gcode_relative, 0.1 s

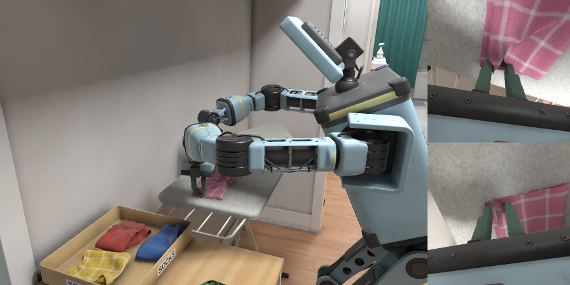R 594 -119 896, -5 0 -100, -100 -5 5, 22. L 564 116 898, -3 -1 -100, -100 -8 3, 22. Base. Camera 179 1155 1466, 29 -90 -33, -95 -30 -1

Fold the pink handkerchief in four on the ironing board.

T1 G91 G1 X3.9 Y0.2 Z-0.1 A0.0 B-0.5 C0.0 S22.5
T2 G91 G1 X5.6 Y0.3 Z-0.1 A0.0 B-0.5 C0.0 S21.8
